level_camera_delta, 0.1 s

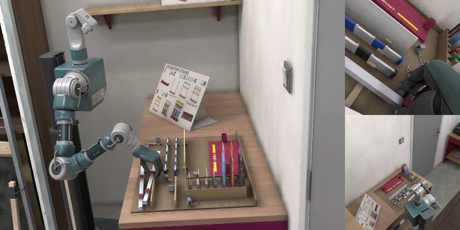R -150 862 1574, 1 100 3, 100 -1 -2, 9, tips 17 36 123, 22 60 125, 5 60 124, -13 59 121, -28 64 109. Base. Camera 903, -3 36 93, 100 8 0

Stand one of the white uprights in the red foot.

R505459506496493499491t501522491i499485494m499495498r500497499l501499500 B500500500
